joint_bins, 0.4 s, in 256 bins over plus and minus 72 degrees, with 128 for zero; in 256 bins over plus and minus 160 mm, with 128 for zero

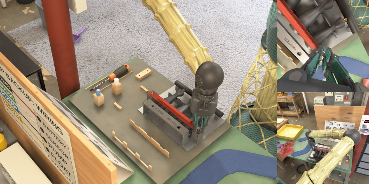R joints 112 47 59 117 97 71 -139, 667 -192 97, 0 -1 -100, -39 92 -1, 10. Torso joints 612. Camera 1481 72 1108, -59 -37 -72, -54 84 1

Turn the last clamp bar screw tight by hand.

130 126 126 128 130 126 196 0 128
